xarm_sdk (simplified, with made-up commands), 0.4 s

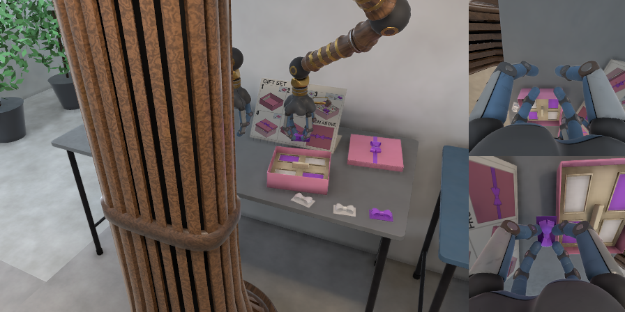R 591 -153 121, 2 -5 -100, -80 59 -4, 37, tips 0 -28 178, 27 0 178, 1 29 178, -29 -1 178. L 439 71 174, 0 0 -100, 56 83 0, 54, tips 0 37 179, 37 0 179, 0 -37 179, -36 0 179. Base. Camera -765 -524 858, 77 38 -52, 43 -90 -3
right.set_servo_cartesian([591.0, -152.7, 120.5, -177.5, -1.6, -126.4])
right.set_gripper_position(162)
right.move_thumb(0.0, -27.5, 178.3)
right.move_index(26.9, -0.1, 177.7)
right.move_middle(0.6, 29.2, 177.8)
right.move_ring(-29.4, -1.1, 178.4)
left.set_servo_cartesian([438.9, 70.9, 173.7, -179.9, 0.1, 145.8])
left.set_gripper_position(233)
left.move_thumb(0.0, 36.6, 178.8)
left.move_index(36.5, 0.0, 178.9)
left.move_middle(0.2, -36.6, 178.6)
left.move_ring(-36.2, -0.4, 179.2)
base.move(0.0, 0.0, 0.0)

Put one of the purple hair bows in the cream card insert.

right.set_servo_cartesian([518.0, -135.7, 112.7, -174.8, -1.2, -124.8])
right.set_gripper_position(154)
right.move_thumb(0.0, -27.3, 178.2)
right.move_index(26.2, -0.1, 177.4)
right.move_middle(-0.4, 27.6, 177.2)
right.move_ring(-27.3, -0.3, 177.5)
left.set_servo_cartesian([439.0, 71.2, 173.7, -179.9, 0.0, 145.8])
left.set_gripper_position(234)
left.move_thumb(0.0, 36.3, 178.8)
left.move_index(37.2, 0.0, 179.1)
left.move_middle(0.2, -37.1, 179.3)
left.move_ring(-36.6, -0.4, 179.3)
base.move(-0.1, 0.2, 0.0)
